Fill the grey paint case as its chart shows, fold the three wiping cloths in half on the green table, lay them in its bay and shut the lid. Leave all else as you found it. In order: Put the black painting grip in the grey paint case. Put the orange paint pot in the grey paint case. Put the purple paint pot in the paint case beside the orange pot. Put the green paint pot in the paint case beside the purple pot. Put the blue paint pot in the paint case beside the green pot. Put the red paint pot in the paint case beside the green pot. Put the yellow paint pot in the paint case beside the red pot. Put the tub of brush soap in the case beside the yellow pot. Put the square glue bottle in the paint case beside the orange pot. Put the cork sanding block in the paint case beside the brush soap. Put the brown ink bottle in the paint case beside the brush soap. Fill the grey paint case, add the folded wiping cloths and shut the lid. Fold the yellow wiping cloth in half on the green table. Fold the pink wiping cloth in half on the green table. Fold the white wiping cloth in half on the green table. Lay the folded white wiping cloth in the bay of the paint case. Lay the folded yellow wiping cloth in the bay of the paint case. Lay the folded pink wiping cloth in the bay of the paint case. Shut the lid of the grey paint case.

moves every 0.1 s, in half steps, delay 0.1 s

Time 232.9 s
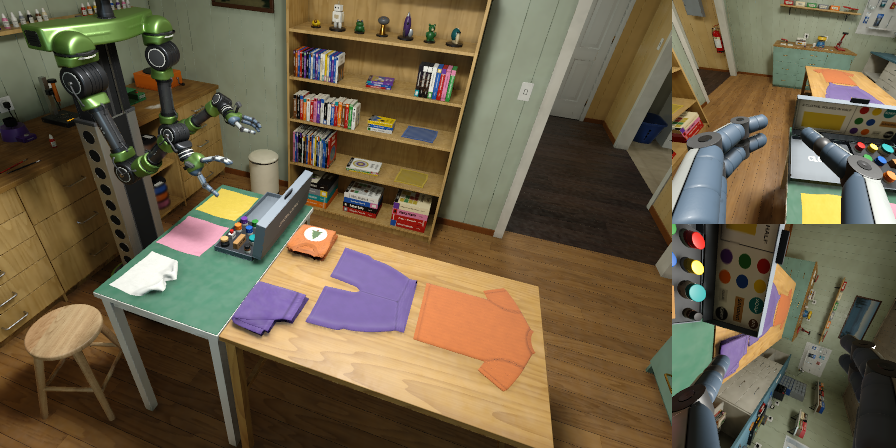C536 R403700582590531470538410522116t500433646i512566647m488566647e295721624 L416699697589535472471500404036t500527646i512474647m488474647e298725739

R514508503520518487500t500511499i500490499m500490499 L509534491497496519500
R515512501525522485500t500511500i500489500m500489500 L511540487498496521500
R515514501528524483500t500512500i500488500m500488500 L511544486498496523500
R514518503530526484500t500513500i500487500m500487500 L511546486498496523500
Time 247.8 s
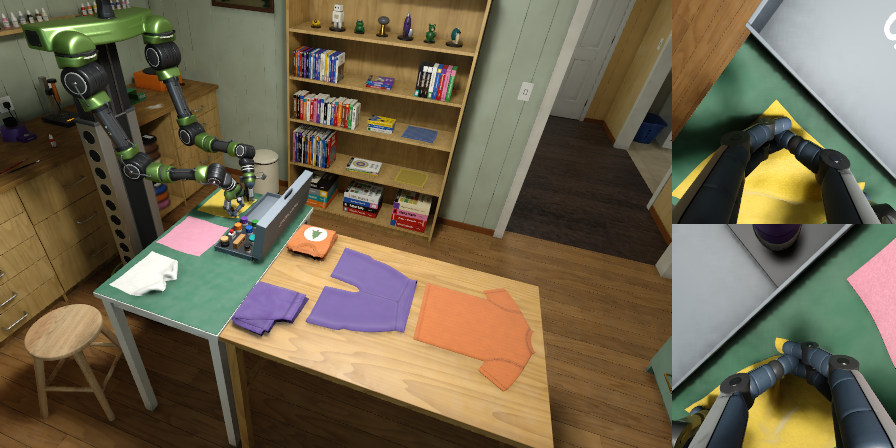C536 R399777634500600500419499442000t500507640i512507644m488510643e298720631 L411777665500600501532501405000t500498643i512499646m488496645e330721724

R496492503i500485493 Li500474502m500480502
R496492503 L494494499t500518502i500481501m500485501
R496492503m500488495 Lt500508500m500491500
R497490501 L494498499
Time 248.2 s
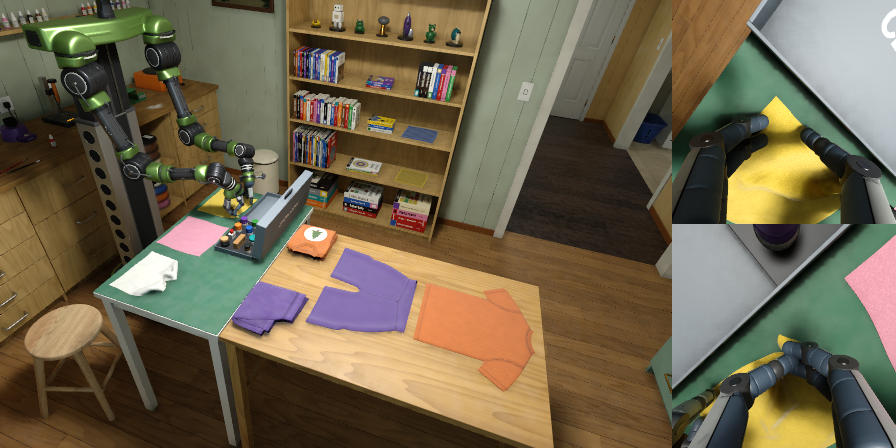C536 R399776634500600500419499442000t500507640i512507644m488510643e298720631 L410776665500600501532501405037t500528646i512473647m488474647e329721724

R497490501
R497490501 L494502499
R496492503
R496492503 L496502500
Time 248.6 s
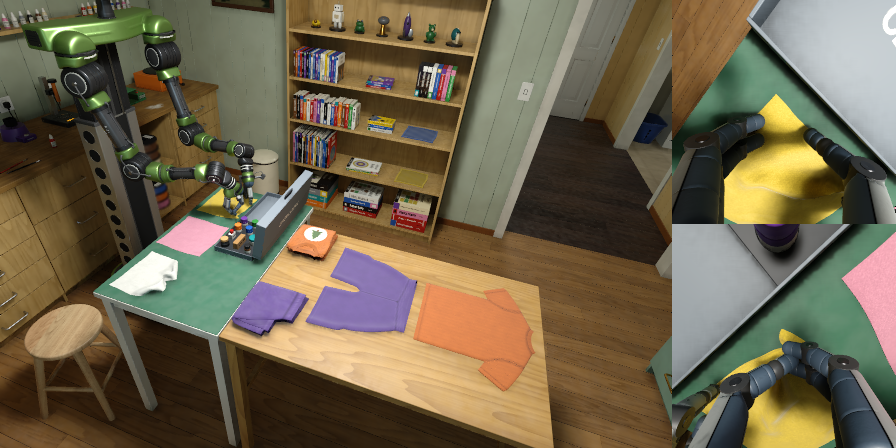C536 R398774634500600500419499442000t500507640i512507644m488510643e298720631 L409776665500600501532501405042t500530646i512471647m488471647e329721724

L496502500
Rt500511492 L496504500
Rt500506495i500490496m500493498 L498504499
Rt500501499i500495498m500498500 L498504499
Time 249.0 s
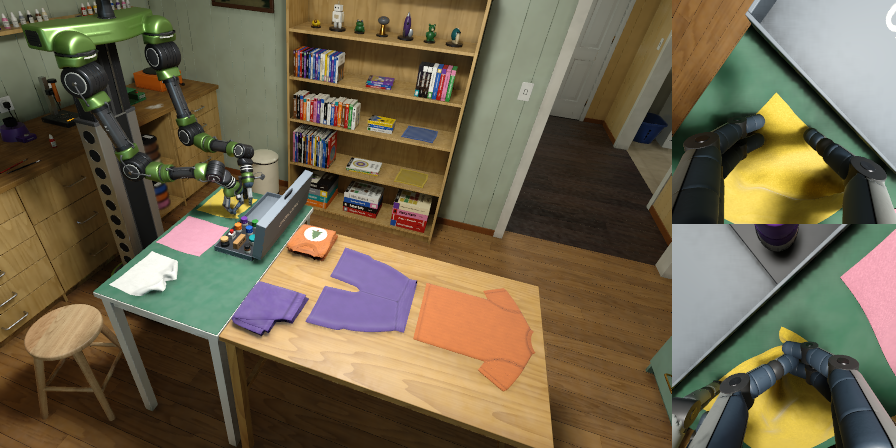C536 R398774634500600500419499442000t500506640i512507644m488510643e298720631 L409776664500600501532501405042t500530646i512471647m488471647e328721724

Rt500495502i500499500m500503501
Rt500492504i500504502m500507502 L499504502
Rt500493503m500506502
Rt500494502i500503501
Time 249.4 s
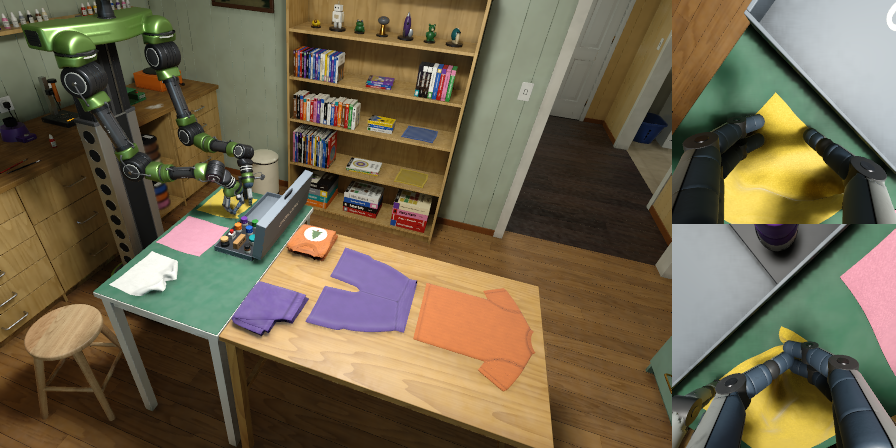C536 R398774634500600500419499442000t500501642i512509646m488514645e298720631 L409777664500600501532501405042t500530645i512471647m488471647e329721724

Rt500494502i500499501m500499501
Ri500497501m500497501 Li500501500
Ri500496500m500496500
Rt500500501i500496500m500495500
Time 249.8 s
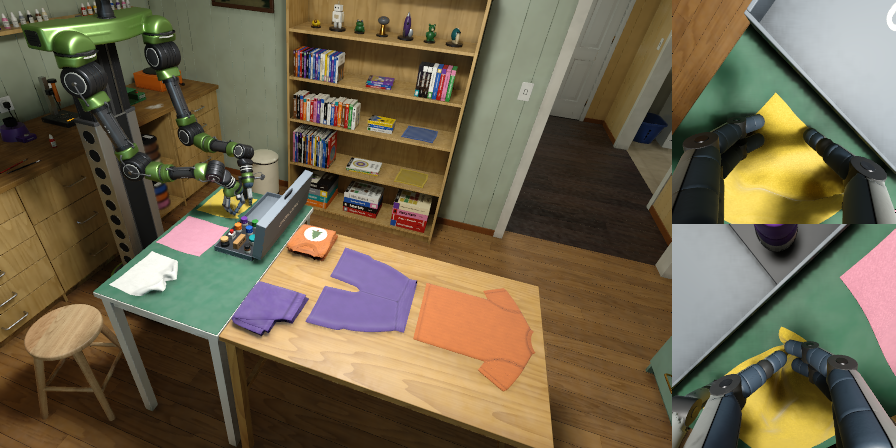C536 R398774634500600500419499442000t500494644i512509647m488514647e298720631 L409777664500600501532500405042t500530645i512471647m488471647e329721724

Ri500497500m500495500
Rm500495500
Ri500498500m500494500
Ri500498499m500496500
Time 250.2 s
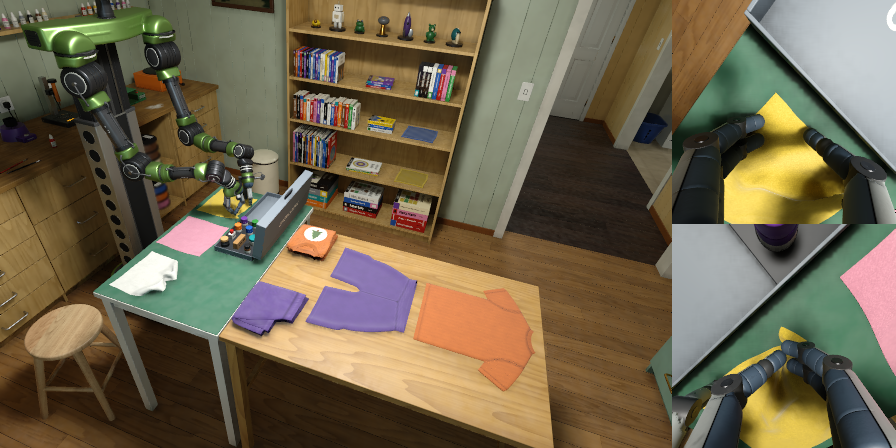C536 R398774634500600500419499442000t500494645i512506647m488509647e298720631 L409777664500600501532500405042t500530645i512471647m488471647e329721724

R500498500t500511495i500490495m500492496
Rt500519490i500484492m500487493 Lt500501501
Rt500521488i500483491m500485492
R500500500t500513493i500488495m500491496
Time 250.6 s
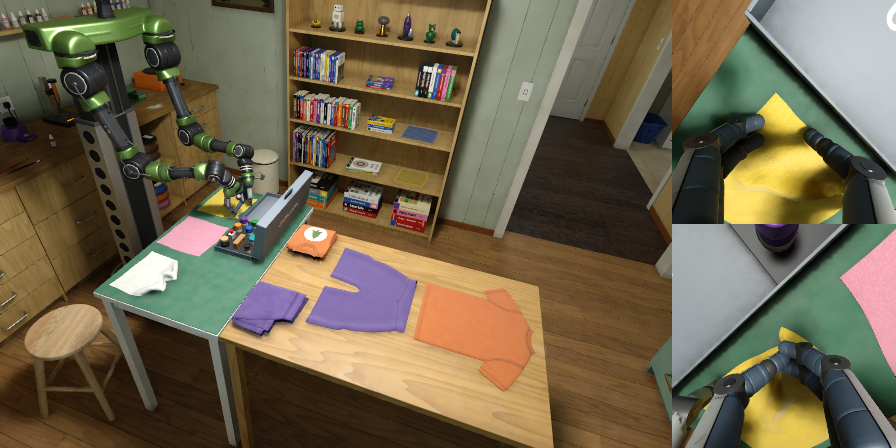C536 R398773634500600500419499442000t500499644i512503646m488504645e298720631 L409777664500600500532500405042t500530645i512471647m488471647e329721724

Rt500504498i500495498m500497499
Rt500498501i500499500m500502501
Rt500498501i500500499m500502501
Rt500499500i500500499m500502500
Lt500502500
Rm500500499
Ri500499500 Lt500495500i500506500m500505500
R499500497t500494501i500505501m500505501 Lt500495500i500505500
R498500495t500484501i500515501m500513501 Li500505500m500505500
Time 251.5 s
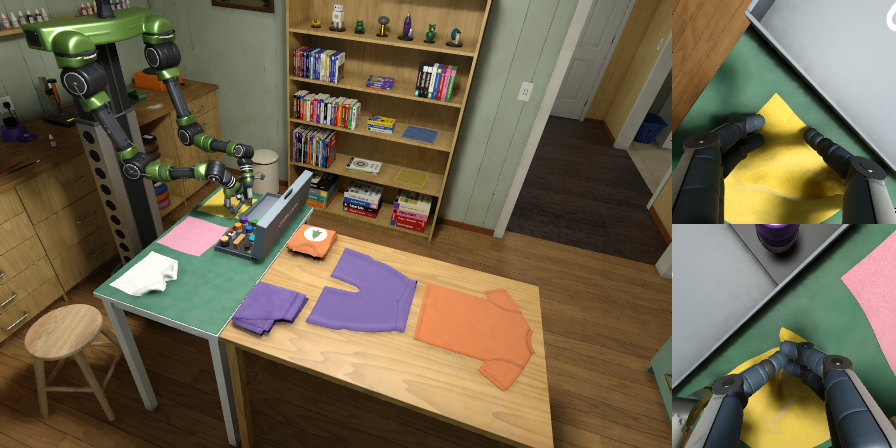C536 R398774634500600500419499442000t500496644i512504646m488506645e298720631 L409777664500600500532500405042t500530645i512471647m488471647e329721724

R498500495t500479501i500518500m500517501 L497504501t500494500i500506500m500504500
R497500496i500516500 Lt500489497i500509498m500507498
R498502499i500509500 Lt500479492i500517495m500515495
R498504499 Lt500476490i500519493m500518494
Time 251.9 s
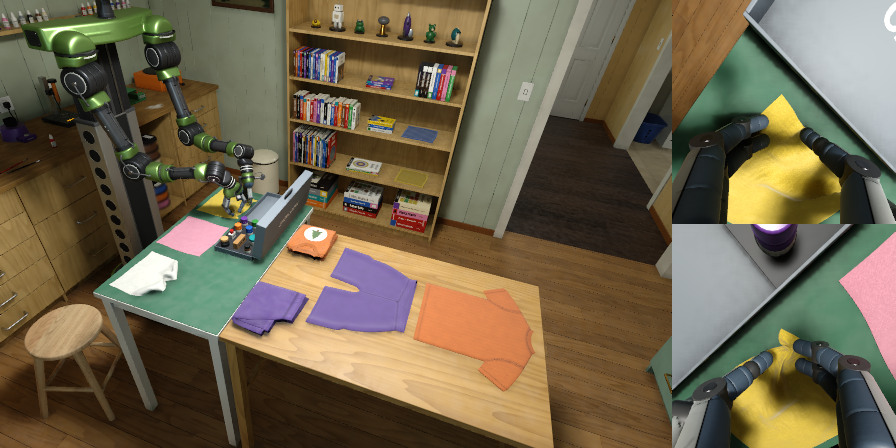C536 R398774633500600500419499442022t500479645i512518647m488519646e298720631 L409776664500600500532500405033t500526646i512475647m488477646e329721724

R499506502 Lt500487495i500512496m500511497
R497508501t500501500 Lt500499502i500503501m500502501
R497508501t500501500 Lt500505505i500498503m500497503
R497508501 Lt500506505i500497503m500497503
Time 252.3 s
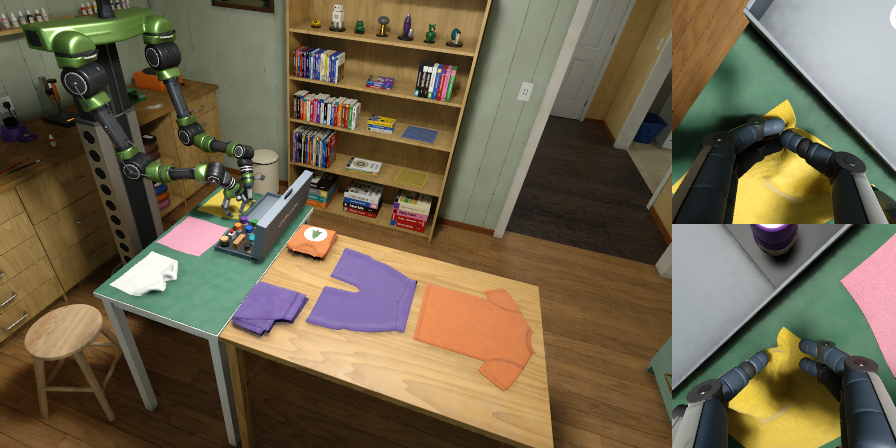C536 R399775633499600500419499442033t500474645i512524647m488524647e298720631 L409777664500600501532501405000t500505639i512492642m488493642e328721724

R500506500 Lm500498502
R500506500i500499500 Lt500503502
Li500498501m500499501
Lt500503501m500498501
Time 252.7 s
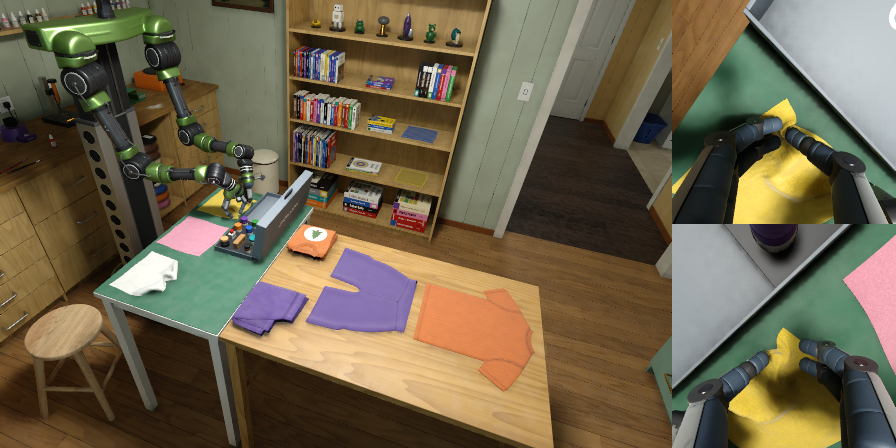C536 R398776633499600500419499442032t500475645i512524647m488524647e298720631 L409777664500600501532501405003t500510643i512489645m488490645e329721724

R497500501 Li500498501
Lt500503501
hold
Li500498501m500498501
Rt500505500i500495500m500495500 Lt500501501i500500501m500500501
Lt500494498i500505499m500505499
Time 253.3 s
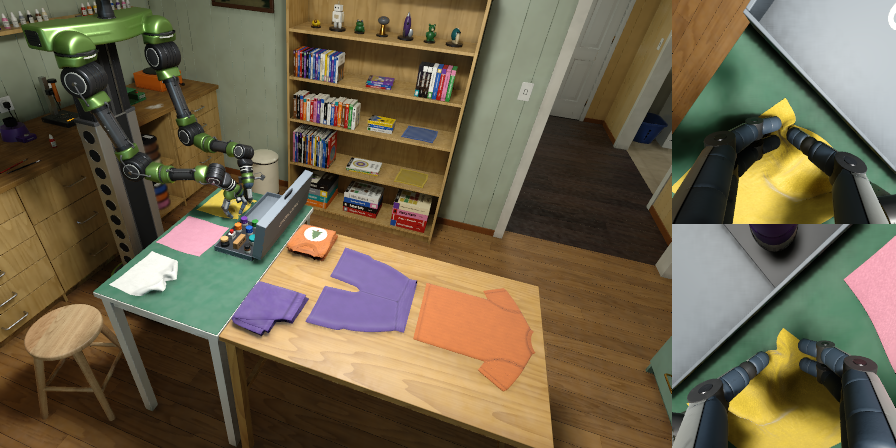C536 R398776633500600500419499442031t500475645i512523647m488524647e298720631 L409777664500600501532501405006t500512644i512489645m488489645e329721724

R500500500t500505500i500494500m500495500 Lt500487494i500510496m500510496
R500502500t500505500i500494500m500495500 Lt500483492i500514494m500514494
Rt500505500i500494500m500495500
Rt500505500i500494500m500495500 Lm500509496
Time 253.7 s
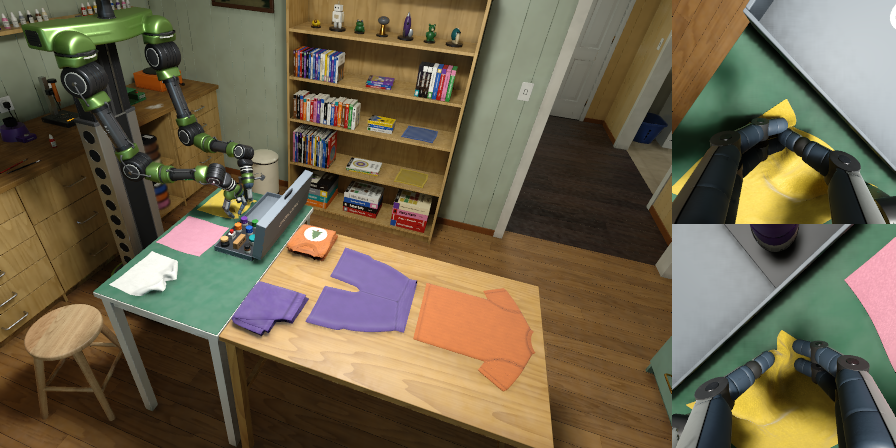C536 R399776633500600500419499442018t500482645i512517647m488517647e298720631 L409777664500600501532501405000t500502640i512496643m488496643e329721724

R497502501t500505500i500493499m500495500 Lt500491496i500509497
Rt500505500i500493499m500495500
Rt500505500i500499499m500495500 Lm500509496
Rt500505500m500495500 Lt500490495i500509496m500510496
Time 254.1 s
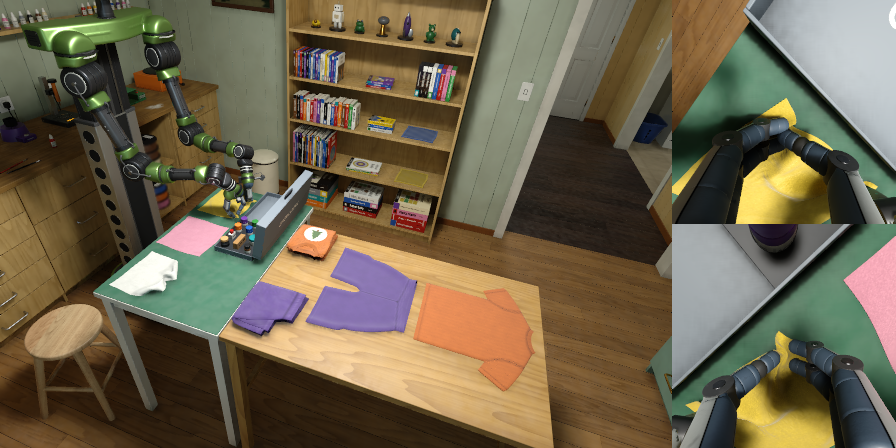C536 R398776633500600499419499442007t500488646i512513647m488511647e298720631 L409777664500600501532501405000t500502641i512496644m488496643e329721724

Rt500505500m500495500
Rt500506500m500494500
Rt500506499m500494499 Li500510496
Rt500506499m500494499
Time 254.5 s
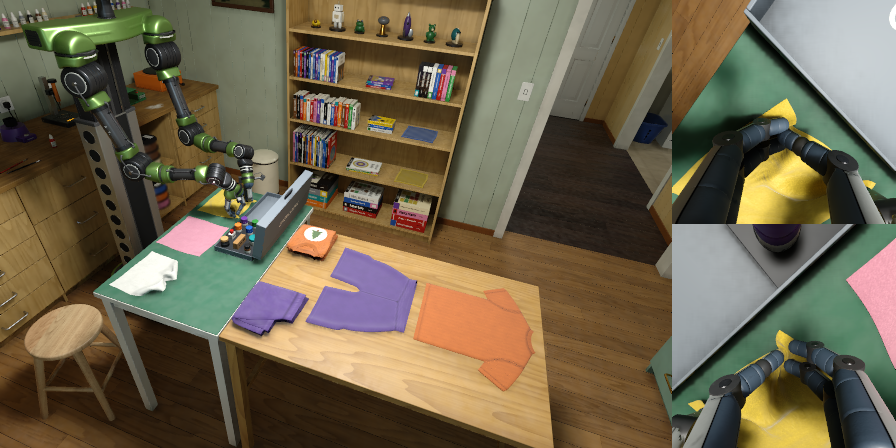C536 R399776634500600500419500442000t500492646i512514646m488505647e298720631 L409777664500600501532501405000t500502641i512496644m488497644e329721724

Rt500506497i500496499m500496498 Li500510495m500510495
Rt500513493i500490496m500490495 Lt500489494
Rt500520489i500484494m500484492
Rt500519489m500484492
hold
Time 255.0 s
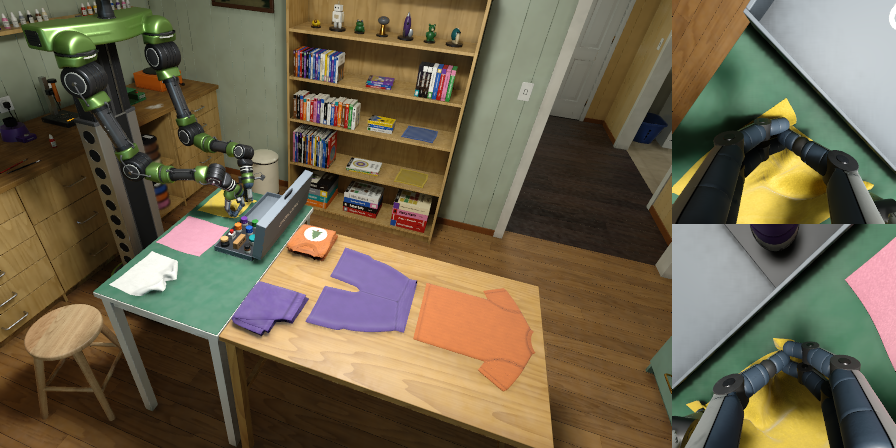C536 R399777633500600500419499442000t500497644i512508644m488503646e298720631 L409777664500600501532501405000t500502641i512497644m488497644e329721724

Ri500491496
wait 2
R497498501 L497498501
R497494501 L497496501
R497490501 L497492501
R496486500 L497488501
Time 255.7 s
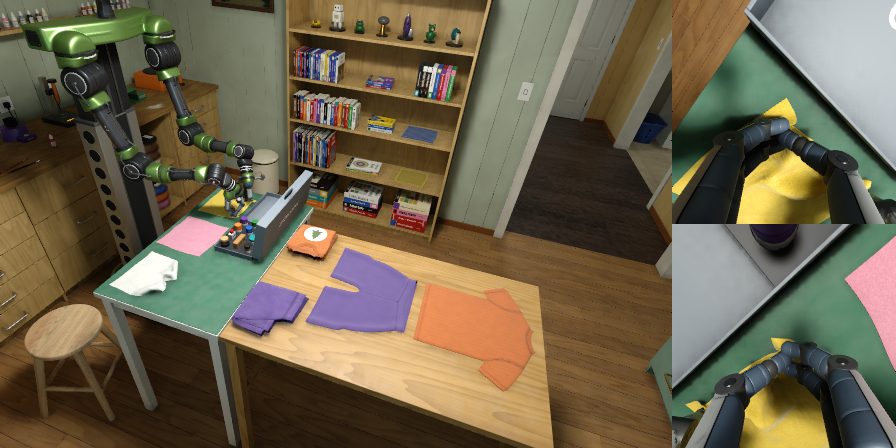C536 R398777634499600500419499442000t500499643i512506644m488502646e298720631 L409777664500600501532501405000t500502641i512497644m488497644e328721724

R496484500 L495482502
R495482502 L495480502
R496482503 L495482502
R496486503 L497486501t500506505i500498503m500498503
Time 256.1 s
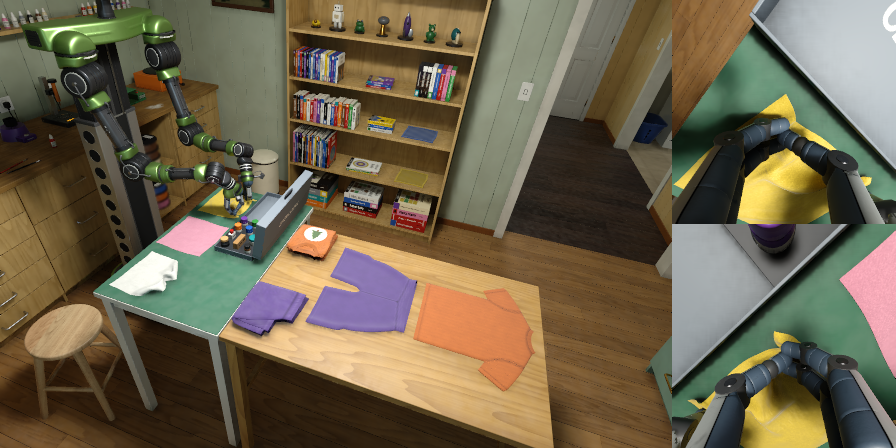C536 R398774634500600500419499442000t500500643i512506644m488502646e298720631 L408775665500600501532501405000t500502641i512497644m488497644e328721725

R497490501 Lt500505505i500500503m500499503
Lt500502504i500501502m500501502
Lt500498501i500504500m500504500
Lt500496498i500504498m500504498
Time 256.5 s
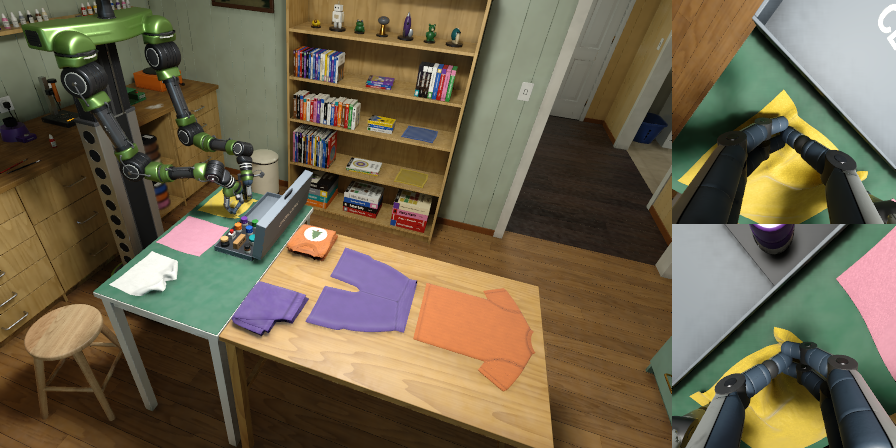C536 R398773634500600500419499442000t500500643i512506644m488502646e297720631 L408773665500600501532501405000t500505646i512496647m488496647e328721725

Lt500499499i500501499m500501499
L497498501
Rt500512493i500493497m500488494 Lt500493497i500506497m500506497
Rt500505497i500498499m500493497 Lt500495498i500504498m500504498
Rt500499500i500503501m500499499 Lt500499500i500501499m500501499
Rt500497501i500505502m500501500
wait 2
Lm500502499
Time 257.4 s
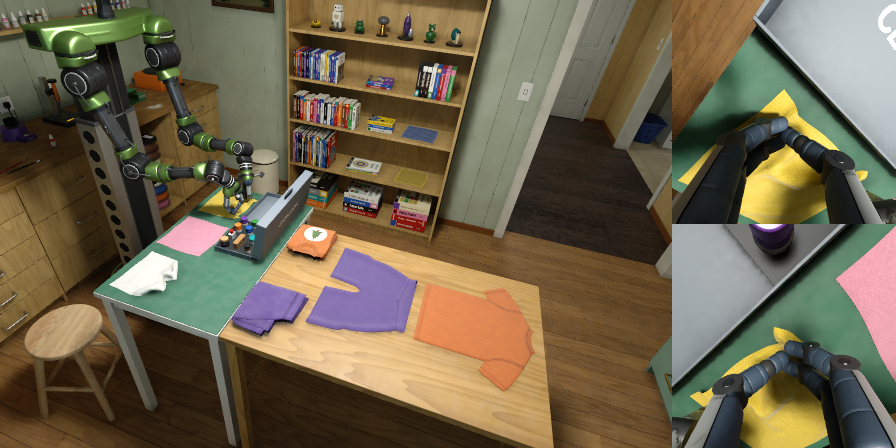C536 R398773634500600500419499442000t500497644i512509645m488504646e297720631 L408773665500600501532501405000t500504645i512496647m488496646e328721725

Li500502499
hold
hold
hold
hold
Ri500499500
hold
hold
hold
Rt500499500
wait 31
R497496501i500501500 L500496500498504499500
R497490501501502498500t500492502i500507501m500508502 L499494502496510498500t500507501i500494501m500494501
R497484501t500475503i500519502m500524503 L499488502497520496500t500522502i500478502m500481502
R496476498t500469502i500527501m500530501 L496484503495528496500t500530501i500472501m500467501
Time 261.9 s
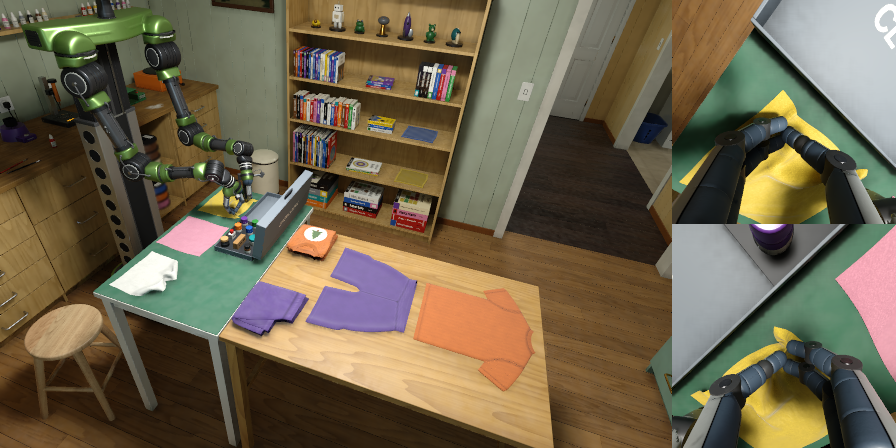C536 R398772634500600500419500442002t500491645i512514646m488508647e297720631 L409773665501600500530500404000t500508646i512493647m488493647e328721725

R493470496500504500500t500471500i500523500m500529499 L496478503497536492500t500528499i500471499m500472499
R490464493500504500500i500514499 L496474505495542491500t500518498m500481498
R487462491500506500500 L496472505495548488500t500509499
R484460488500506500500 L495468506495550488500
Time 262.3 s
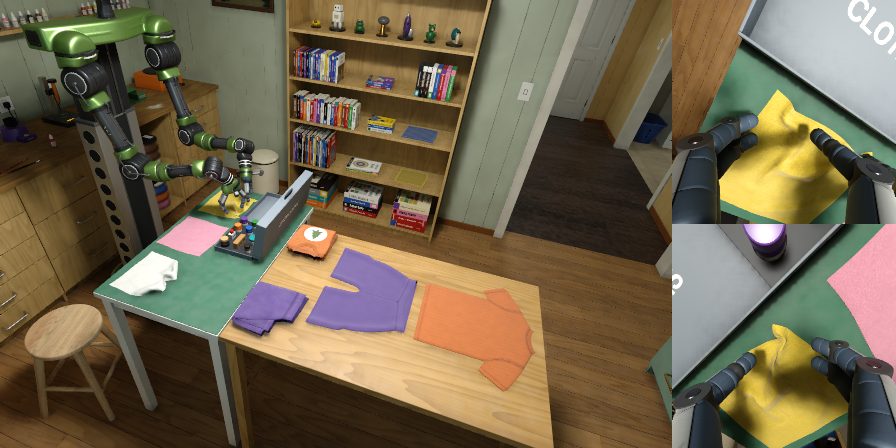C536 R397768633500600500418500443062t500459646i512539647m488539647e297721631 L408770665504600498511497401060t500539645i512462647m488462647e328721725

R480462486500508500500 L495466506497550488500
R477464482500508500500 L495464506497550488500
R474470481500510500500t500501500m500499500 L496464505499550488500
R471476477500510500500 L496464505499550488500
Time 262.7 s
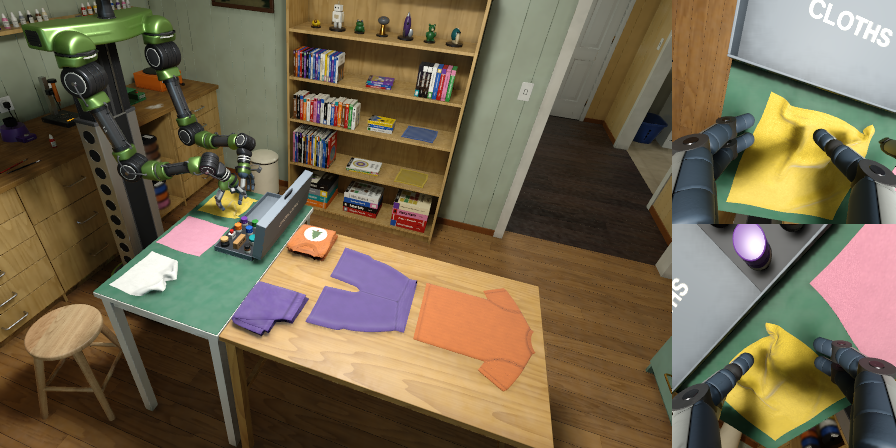C536 R394762631500600500415500447066t500458646i512540647m488541647e295721631 L408765666510599494484495401064t500541645i512460647m488460646e329721726

R468484475500512500500 L496466505500550487500
R467492473500512500500 L496468505499550484500
R465496472500512500500 L495472506499550484500
R463498471500512500500 L496474505500550482500
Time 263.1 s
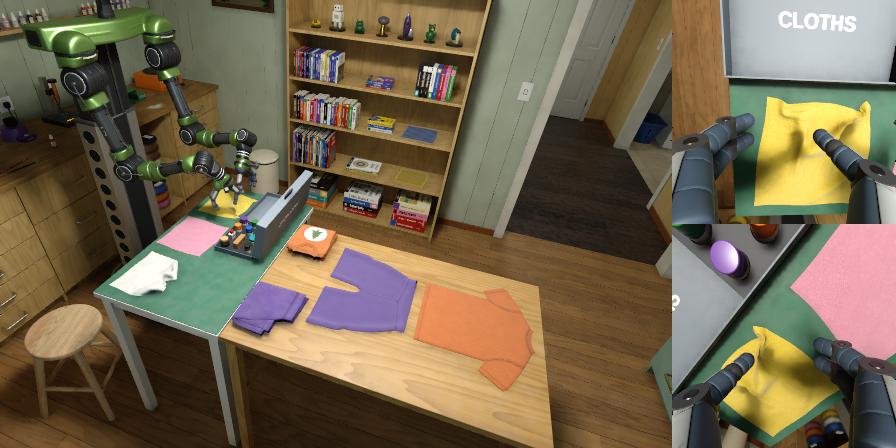C536 R390760628500600500413500451065t500458646i512540647m488540647e291722631 L408761666514599491462497408064t500541645i512460647m488460646e330721726

R461498470500512500500 L496478505501550480500
R459498469500514500500 L496484503501548480500
R459498466500514500500 L495490502502548479500
R457500466499514502500 L495494502502548479500
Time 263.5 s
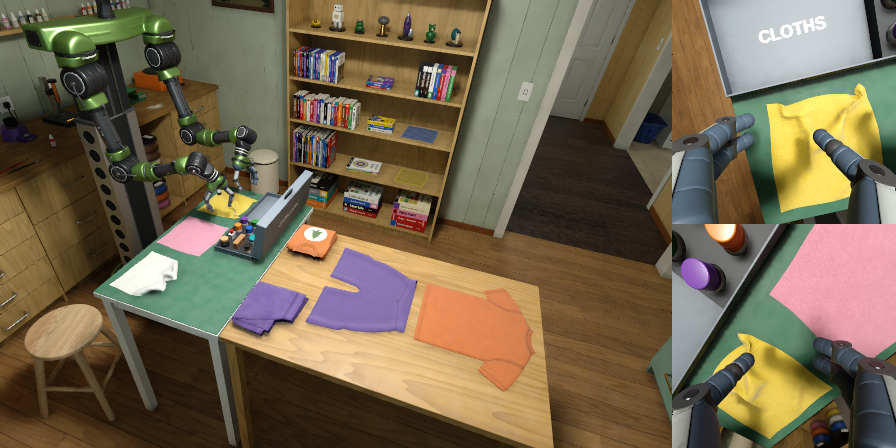C536 R385760623501600500410501457065t500459646i512540647m488540647e286723630 L407757667521597486439502421064t500541645i512460647m488460646e330721726

R457500466499514502500 L495498502503548475500
R457500466499516502500 L496498503503548475500
R457500466500516500500 L496500503504548473500
R455500465500516500500 L496500503504546473500
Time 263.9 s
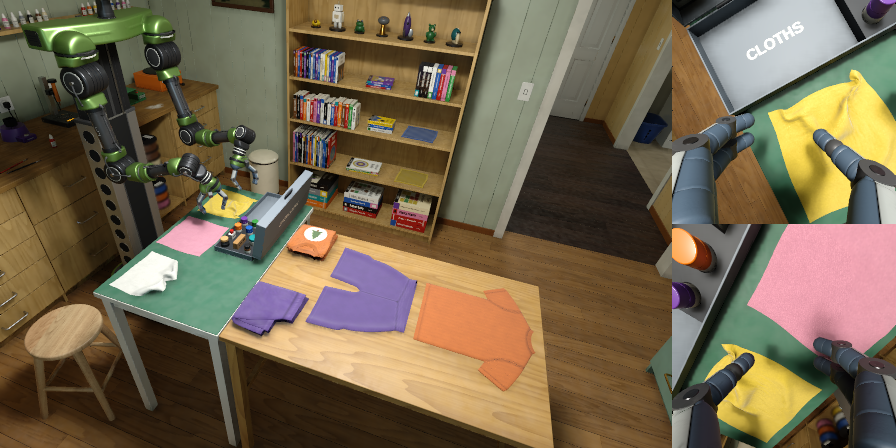C536 R378760617500600500406500465065t500459646i512540647m488540647e280724631 L407756667530593480420513441064t500541645i512460647m488460646e329721726

R457498466500516500500 L497500501505546471500
R457498466498516499500 L497500501506546470500
R459498466498516499500 L497500501509544469500
R459500466500514500500 L495500502509544469500
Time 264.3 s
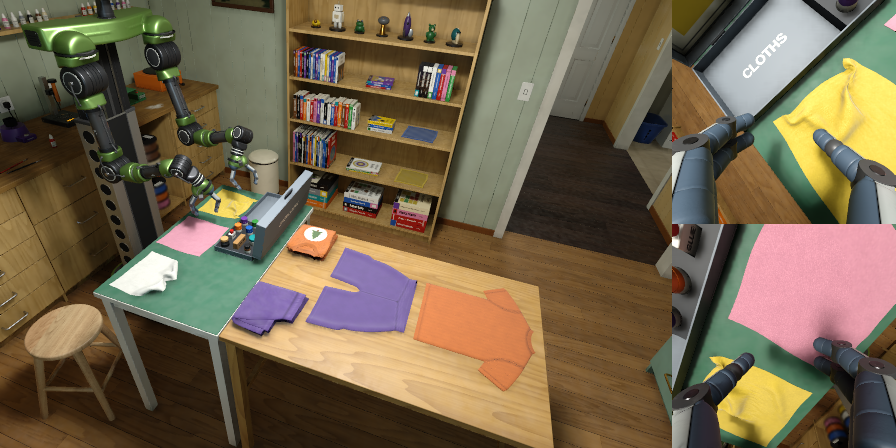C536 R371760611500600500404500473065t500459646i512540647m488540647e275725632 L407757667538589474411527463064t500541645i512460647m488460646e327722727

R461500470500514500500 L495500502509544469500
R461500470500514500500 L496498503511544468500
R464500473500516500500 L496500503513542469500
R467498473500516500500 L496500503514540467500
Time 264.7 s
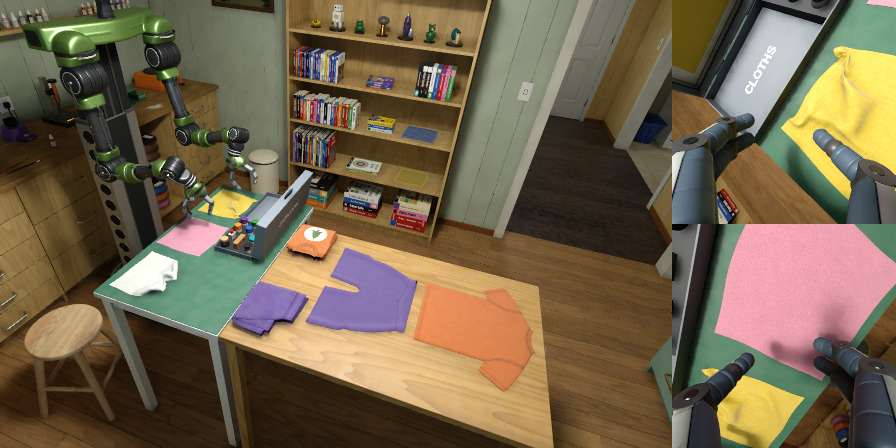C536 R366760607500600500402501481065t500459646i512540647m488540647e270725633 L407757667546583469411544486064t500541645i512460647m488460646e324722728

R468498475499516502500 L497500501515540469500
R469500476499514502500 L497500501516540468500
R472500480499514502500 L497500501519540471500
R476500481500514500500 L497500501519538469500
